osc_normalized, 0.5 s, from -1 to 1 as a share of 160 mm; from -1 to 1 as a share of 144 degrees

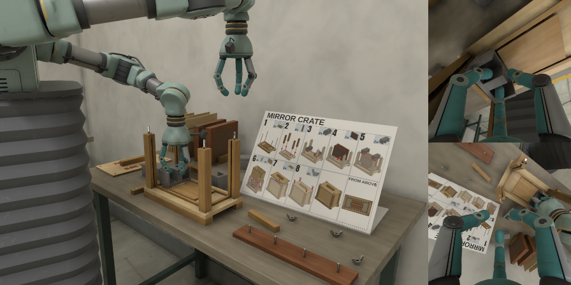R 596 -93 1160, 0 0 -100, -34 94 0, 41, tips 0 -28 146, 25 14 146, -25 14 147. L 476 80 891, -1 0 -100, 31 -95 -1, 31, tips 0 23 147, 20 -11 146, -20 -12 147. Base. Camera 132 -901 1261, 42 87 -26, 90 -44 -1

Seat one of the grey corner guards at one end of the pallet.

[0.000, 0.000, 0.000, 0.000, 0.000, 0.000, 0.43, 0.000, 0.000, 0.000, 0.000, 0.000, 0.000, 0.000, 0.000, 0.000, 0.000, 0.000, 0.000, 0.000, 0.000, 0.000, 0.72, 0.000, -0.038, 0.000, -0.026, 0.012, 0.000, 0.031, 0.015, 0.000, 0.000, 0.000, 0.000]
